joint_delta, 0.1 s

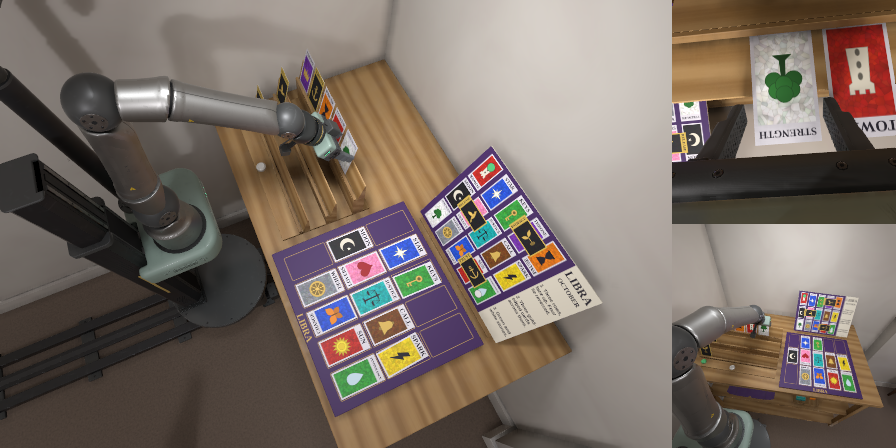R joints -20 3 -31 118 17 23 -21, 558 -67 995, 61 -2 -79, 4 100 0, 72. Torso joints 391. Camera 301 -595 1860, 16 35 -92, 91 -41 0

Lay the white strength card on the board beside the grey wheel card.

R506512503498520494482500
